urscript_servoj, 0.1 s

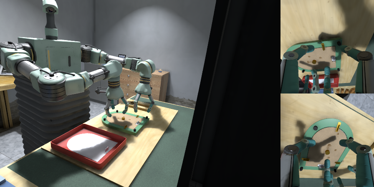R joints 77 6 -78 94 -137 113 140, 449 85 75, -3 16 -99, 3 99 16, 73, tips 0 -44 145, 39 23 145, -39 22 146. L joints 78 41 -76 94 -126 105 50, 538 197 80, 3 -19 -98, 85 52 -8, 79, tips 0 48 147, 41 -23 146, -41 -24 146. Torso joints 335. Base. Camera 984 -553 443, -50 82 -30, 84 54 8
servoj([1.3420, 0.1011, -1.3568, 1.6349, -2.3976, 1.9696, 2.4392]) # right
rq_move(125) # right
set_thumb([0.000, -0.044, 0.145]) # right
set_index([0.039, 0.023, 0.145]) # right
set_middle([-0.039, 0.022, 0.146]) # right
servoj([1.3697, 0.7214, -1.3289, 1.6401, -2.2035, 1.8410, 0.8726]) # left
rq_move(113) # left
set_thumb([0.000, 0.048, 0.147]) # left
set_index([0.041, -0.023, 0.146]) # left
set_middle([-0.041, -0.024, 0.146]) # left
set_torso([0.335])
set_base([0.000, 0.000, 0.0000])

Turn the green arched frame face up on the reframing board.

servoj([1.3326, 0.1620, -1.2710, 1.5079, -2.3032, 1.8685, 2.2267]) # right
rq_move(113) # right
set_thumb([0.000, -0.047, 0.147]) # right
set_index([0.041, 0.024, 0.146]) # right
set_middle([-0.041, 0.024, 0.147]) # right
servoj([1.2925, 0.7444, -1.1739, 1.6042, -2.1799, 1.8455, 1.2058]) # left
rq_move(111) # left
set_thumb([0.000, 0.049, 0.147]) # left
set_index([0.041, -0.024, 0.147]) # left
set_middle([-0.041, -0.024, 0.147]) # left
set_base([0.000, 0.000, -0.0001])
